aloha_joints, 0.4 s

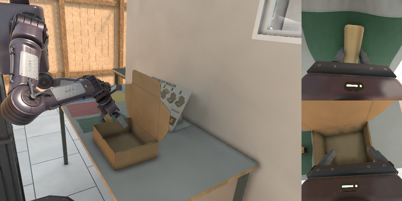R joints -17 52 -16 129 -32 -59 80, 415 -227 1005, 56 0 -83, 0 -100 0, 110. L joints 5 1 -6 78 -13 -83 -71, 469 178 833, 0 0 -100, -100 0 0, 44. Torso joints 904. Base. Camera 73 -1120 1461, 46 82 -34, 88 -47 6
[0.091, 0.021, -0.105, 1.358, -0.226, -1.441, -1.243, 0.40, -0.291, 0.909, -0.271, 2.258, -0.552, -1.032, 1.397, 1.00, 0.904, 0.000, 0.000, 0.000]

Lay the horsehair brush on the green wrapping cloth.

[0.098, 0.019, -0.098, 1.330, -0.225, -1.416, -1.242, 0.33, -0.291, 0.909, -0.272, 2.258, -0.552, -1.032, 1.397, 1.00, 0.904, 0.000, 0.000, 0.000]
